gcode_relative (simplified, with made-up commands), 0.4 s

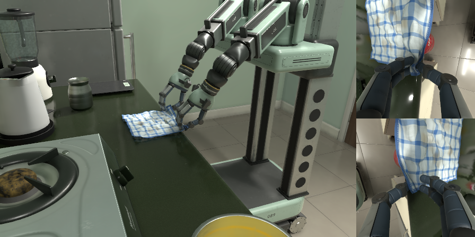R 526 160 24, 51 12 -85, 86 0 51, 14, tips 0 -15 145, 12 17 146, -12 15 147. L 521 327 22, 47 -19 -86, -88 0 -48, 4, tips 0 10 144, 12 -11 146, -12 -12 146. Camera 861 1181 462, -32 -86 -41, -94 35 0

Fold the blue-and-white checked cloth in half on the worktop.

T1 G91 G1 X-3.6 Y0.5 Z-0.8 A-0.4 B0.1 C-0.5 S3.4
T1 M100 (thumb) 0.0 5.8 0.0
T1 M100 (index) 0.0 2.8 0.0
T1 M100 (middle) 0.0 -5.5 0.1
T2 G91 G1 X0.0 Y0.0 Z0.0 A0.0 B0.0 C0.0 S0.0
T2 M100 (index) 0.0 1.2 -0.4
